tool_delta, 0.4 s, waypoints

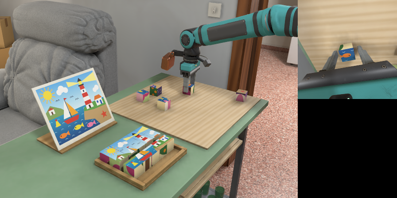R 188 537 1300, 0 100 0, -51 0 -86, 62. Camera 577, 0 42 91, 100 -1 0

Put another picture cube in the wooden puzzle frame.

R500501500500499500471
